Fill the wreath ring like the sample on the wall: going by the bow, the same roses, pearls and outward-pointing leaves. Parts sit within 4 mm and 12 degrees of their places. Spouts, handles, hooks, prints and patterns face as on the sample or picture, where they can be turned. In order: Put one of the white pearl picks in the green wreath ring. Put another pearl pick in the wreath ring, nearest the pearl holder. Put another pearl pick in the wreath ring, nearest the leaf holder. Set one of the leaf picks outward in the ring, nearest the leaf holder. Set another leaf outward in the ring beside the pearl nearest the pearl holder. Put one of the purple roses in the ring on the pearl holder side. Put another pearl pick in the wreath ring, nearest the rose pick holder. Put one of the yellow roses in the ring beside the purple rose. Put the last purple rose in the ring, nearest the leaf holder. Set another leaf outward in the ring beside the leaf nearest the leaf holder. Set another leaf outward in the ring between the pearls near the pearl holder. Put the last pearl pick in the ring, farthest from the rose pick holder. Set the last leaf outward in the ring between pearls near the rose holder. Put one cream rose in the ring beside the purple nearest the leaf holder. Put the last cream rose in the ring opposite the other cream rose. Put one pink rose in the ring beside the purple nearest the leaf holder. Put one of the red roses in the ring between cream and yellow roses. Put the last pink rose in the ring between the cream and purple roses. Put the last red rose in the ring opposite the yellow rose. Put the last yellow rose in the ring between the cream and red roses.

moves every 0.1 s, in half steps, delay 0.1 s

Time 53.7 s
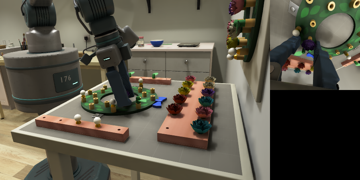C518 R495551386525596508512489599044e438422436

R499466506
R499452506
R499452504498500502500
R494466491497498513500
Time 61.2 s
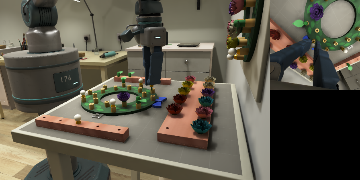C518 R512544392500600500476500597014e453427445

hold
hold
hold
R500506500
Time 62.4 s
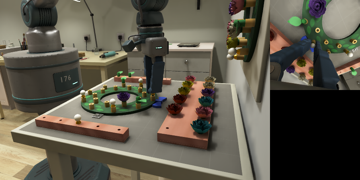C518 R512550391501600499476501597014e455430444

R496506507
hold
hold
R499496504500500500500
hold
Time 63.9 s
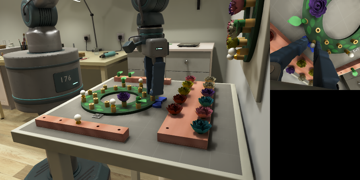C518 R512550392500600499476501597023e454430444

hold
hold
R497488505502500500500
R496478509
R496464507
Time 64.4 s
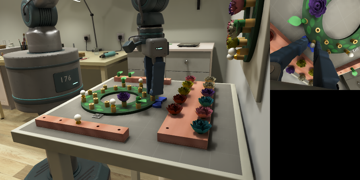C518 R512549392500600500476500597023e454429444

R497462503
R501472496
R502488490
R501498486
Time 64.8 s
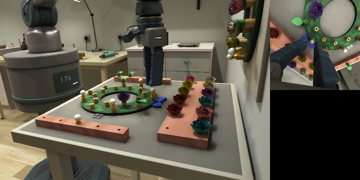C518 R512543392500600500476500597023e453427445

R502500484
hold
R500500498
R500502500
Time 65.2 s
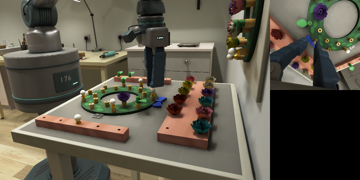C518 R513544389500600500476500597023e453428444

R500506502
R500508502
R500508502
R500508502
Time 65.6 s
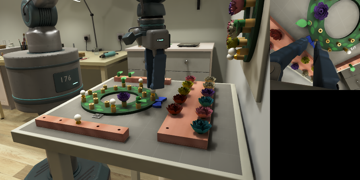C518 R513545389500600500476500597023e453429443

R500510502
R500512502
R497514503
hold
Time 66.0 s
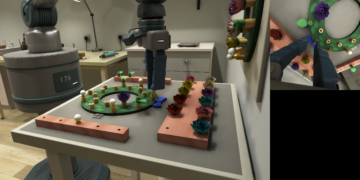C518 R513546388500600500476500597023e454430443

hold
R497516505
R497518505
R497520505
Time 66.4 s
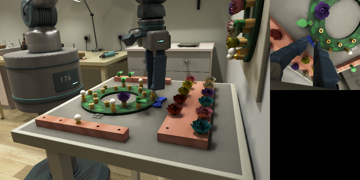C518 R513546388501600500476500597023e454430443

hold
hold
R495508503
R497494505
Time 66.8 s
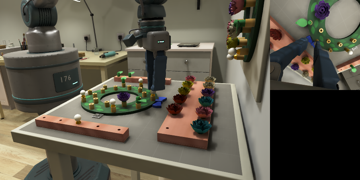C518 R513546389501600500476500597023e454430443

R510480509501494502500
R530466513504488501500
R557472521506480501500
R574490525510474503522
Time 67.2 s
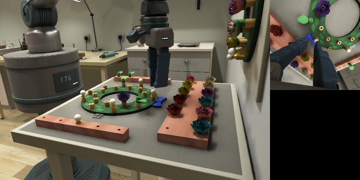C518 R517542390500600502471498596023e456432444

R574506525509474505500
R558512521508478503500
R535510514504486502500
R515506507
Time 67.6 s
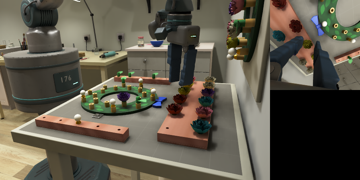C518 R531544395496600508455491589045e464444444

R503502504
R501498503
hold
R499498502
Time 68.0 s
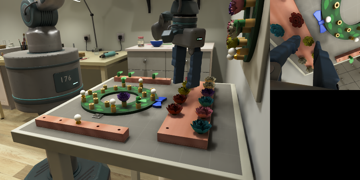C518 R532544395495600508454491588045e465445444

hold
hold
R496506503
R496514503501498498500
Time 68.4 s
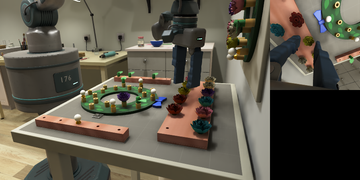C518 R532545395496600508454491588045e465445444

R496522503
R497524501500500500500
R498524499
R501518498
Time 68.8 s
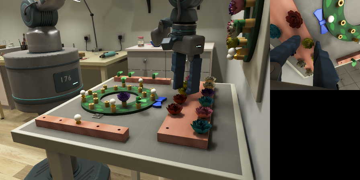C518 R532550395496600508453491588045e466448443

R501510498
hold
hold
R499498502500500500486
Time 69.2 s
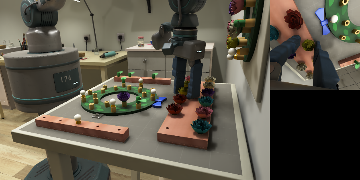C518 R533552394496600508453491588045e466449443

hold
hold
hold
hold
hold
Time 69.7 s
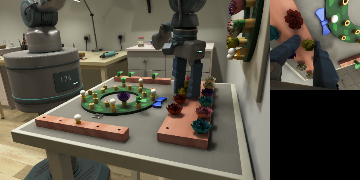C518 R533552394496600508453491588044e466449443

hold
hold
hold
R497496501498500499496
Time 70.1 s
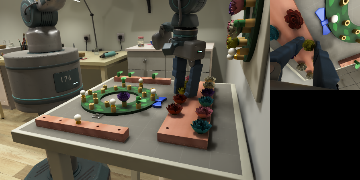C518 R533552394496600508453491588033e466449443

hold
hold
hold
R499486502
R496470503
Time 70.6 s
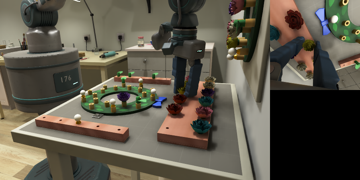C518 R533552394496600507453491588033e466448443

R490452502500498500500
R475446501500496500500
R440454495502492501500
R405470493502486501500
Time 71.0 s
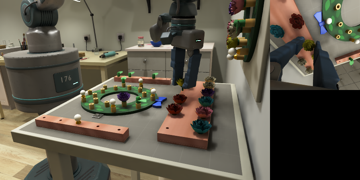C518 R529543394496600507452492587033e461439444

R386488490500484500500
R388500492500484500500
R405510494501486503500
R427516496501490503500
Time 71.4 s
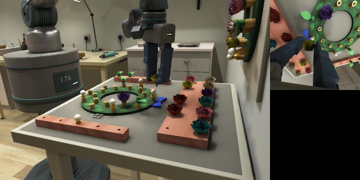C518 R507541392496600507442492581033e450426443

R456516497499494502500
R480512501
R493504503
hold
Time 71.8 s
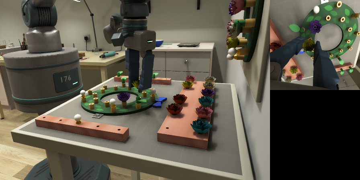C518 R499545391495600507439491579033e448425442

hold
hold
R499506502
R499514502
